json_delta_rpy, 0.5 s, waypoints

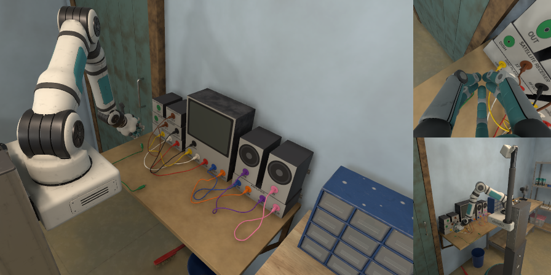R 536 390 114, 68 25 -69, 13 -97 -23, 15, tips 0 -16 147, 14 -5 147, 9 13 147, -10 12 147, -15 -5 146. Base. Camera -96 -623 853, 63 55 -55, 69 -72 7

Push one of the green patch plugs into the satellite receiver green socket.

{"arm": {"position": {"x": -16.1, "y": -58.7, "z": -47.8}, "rotation": {"roll": -0.6, "pitch": 0.8, "yaw": 34.7}, "thumb": {"thumb_x": 0.0, "thumb_y": 0.3, "thumb_z": -0.3}, "index": {"index_x": 0.3, "index_y": 0.0, "index_z": 0.2}, "middle": {"middle_x": -0.2, "middle_y": -0.2, "middle_z": -0.1}, "ring": {"ring_x": 0.3, "ring_y": -0.2, "ring_z": -0.2}, "little": {"little_x": -0.4, "little_y": 0.4, "little_z": 0.5}}, "base": {"forward": 0.2, "left": 0.0, "turn_left": 0.0}}
